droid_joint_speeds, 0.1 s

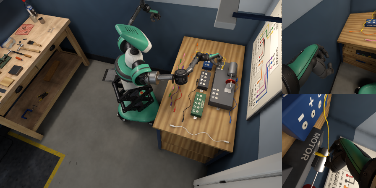R joints 116 35 -118 81 22 -58 24, 759 -283 128, 49 -81 -33, 86 51 2, 5, tips 17 32 107, 18 62 108, 7 43 75, -10 40 66, -21 39 59. L joints 23 65 35 116 85 -103 29, 423 392 218, 0 -34 -94, -100 -8 3, 9, tips 17 -30 106, 18 -64 108, 6 -43 74, -10 -40 66, -22 -39 60. Torso joints 182. Base. Camera -97 -999 1347, 7 50 -86, 94 -33 -11

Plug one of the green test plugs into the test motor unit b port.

[0.32, -0.11, -0.02, 0.29, 0.56, -0.40, 0.02, 0.91, 0.000, 0.000, 0.000, 0.000, 0.000, 0.000, 0.000, 0.000, 0.000, 0.000, 0.000, 0.000, 0.000, 0.000, 0.000, 0.05, 0.05, 0.00, -0.02, 0.04, -0.01, 0.02, 0.90, 0.000, 0.000, 0.000, 0.000, 0.000, 0.000, 0.000, 0.000, 0.000, 0.000, 0.000, 0.000, 0.000, 0.000, 0.000, -0.015, 0.000, 0.000, 0.00]
